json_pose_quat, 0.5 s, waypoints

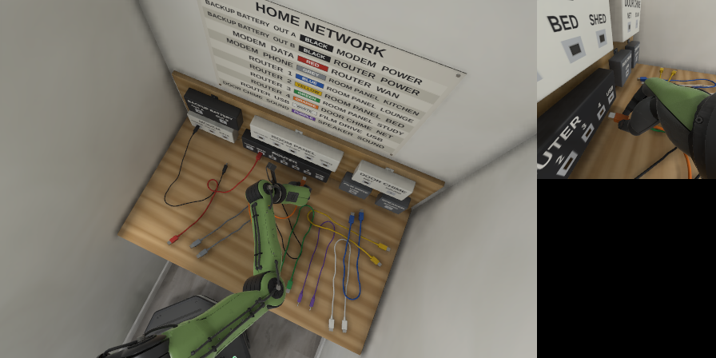R 410 -668 867, 40 -37 -84, -69 -73 -1, 2, tips 16 35 124, 16 59 125, 7 45 63, -10 43 56. Base. Camera 109 -433 2063, 29 -11 -95, -37 -93 -1
{"arm": {"position": [0.410, -0.668, 0.867], "rotation": [0.102, 0.891, -0.356, 0.262], "gripper": 0.002, "thumb": [0.016, 0.035, 0.124], "index": [0.016, 0.059, 0.125], "middle": [0.007, 0.045, 0.063], "ring": [-0.010, 0.043, 0.056]}, "base": [0.000, 0.000, 0.000]}

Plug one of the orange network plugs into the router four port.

{"arm": {"position": [0.412, -0.670, 0.867], "gripper": 0.000, "thumb": [0.018, 0.049, 0.119], "index": [0.018, 0.045, 0.120], "middle": [0.007, 0.045, 0.062], "ring": [-0.010, 0.042, 0.056]}}
